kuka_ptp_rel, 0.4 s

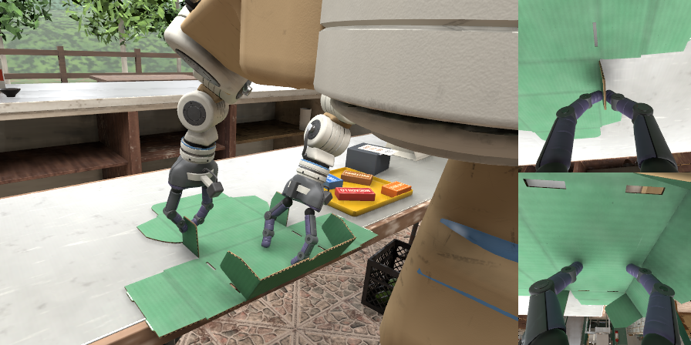R joints 89 11 -117 79 -38 12 -17, 424 -28 819, 0 43 -90, -100 0 0, 66, tips 0 -42 146, 0 41 147. L joints 93 -15 -129 33 -62 22 56, 551 106 857, 21 5 -98, 0 100 5, 0, tips 0 6 146, 0 -9 146. Torso joints 495. Base. Camera -18 402 1183, 73 -60 -32, -63 -78 4

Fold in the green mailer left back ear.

R: PTP_REL {A1 0.01, A2 0.04, A3 0.00, A4 0.08, A5 0.01, A6 -0.05, A7 0.01}
R: GRIP(76.7)
L: PTP_REL {A1 3.54, A2 13.71, A3 12.76, A4 28.66, A5 -0.22, A6 -19.27, A7 9.16}
